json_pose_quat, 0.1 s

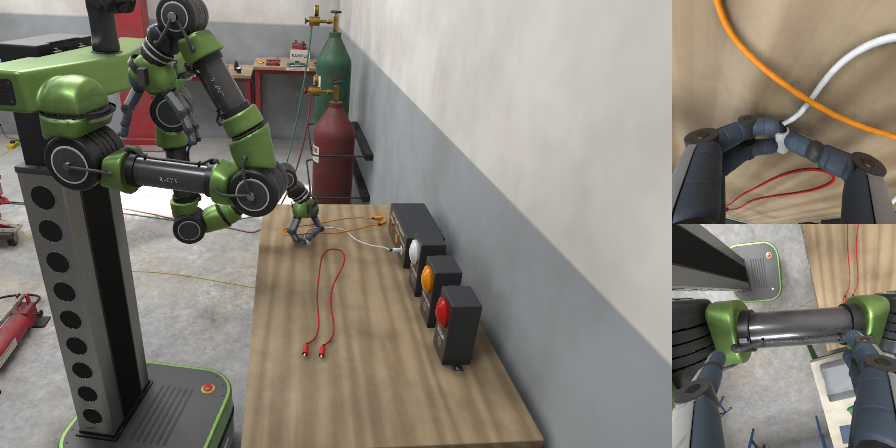R 252 -228 1309, 0 0 -100, 100 0 0, 126, tips 0 -75 146, 12 74 147, -12 74 147. L 469 294 804, 9 -30 -95, 82 56 -10, 4, tips 0 9 126, 12 -12 131, -12 -13 131. Base. Camera 717 -1168 1614, -9 89 -44, 99 13 5
{"right": {"position": [0.252, -0.228, 1.309], "rotation": [0.000, -0.707, -0.707, 0.001], "gripper": 0.126, "thumb": [0.000, -0.075, 0.146], "index": [0.012, 0.074, 0.147], "middle": [-0.012, 0.074, 0.147]}, "left": {"position": [0.469, 0.294, 0.804], "rotation": [0.111, 0.453, 0.877, -0.116], "gripper": 0.004, "thumb": [0.000, 0.009, 0.126], "index": [0.012, -0.012, 0.131], "middle": [-0.012, -0.013, 0.131]}, "base": [0.000, 0.000, 0.000]}

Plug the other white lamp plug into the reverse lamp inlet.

{"left": {"position": [0.474, 0.291, 0.821], "rotation": [0.116, 0.446, 0.880, -0.117], "gripper": 0.000, "thumb": [0.000, -0.010, 0.111], "index": [0.012, 0.006, 0.119], "middle": [-0.012, 0.007, 0.118]}}
